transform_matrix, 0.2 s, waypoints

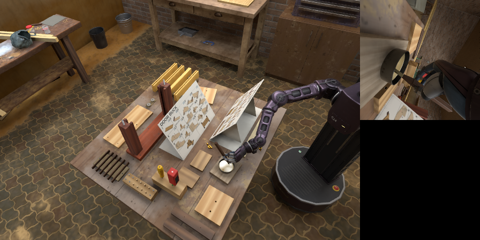R 756 -143 99, 67 -62 -41, 71 70 8, 8, tips 10 30 103, 21 50 104, 1 52 104, -8 34 48, -16 30 49. Base. Camera 1190 381 1232, -22 -60 -77, -90 42 -8
matrix: -0.240 0.705 0.667 0.756 0.342 0.705 -0.622 -0.143 -0.908 0.079 -0.411 0.099; gripper: 0.008; thumb: 0.010 0.030 0.103; index: 0.021 0.050 0.104; middle: 0.001 0.052 0.104; ring: -0.008 0.034 0.048; little: -0.016 0.030 0.049
base: 0.000 0.000 0.000

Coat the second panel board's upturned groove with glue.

matrix: -0.240 0.705 0.667 0.772 0.342 0.705 -0.622 -0.156 -0.908 0.079 -0.411 0.099; gripper: 0.000; thumb: 0.015 0.060 0.086; index: 0.016 0.034 0.096; middle: 0.005 0.037 0.097; ring: -0.008 0.033 0.049; little: -0.016 0.031 0.048
base: 0.001 0.001 0.000
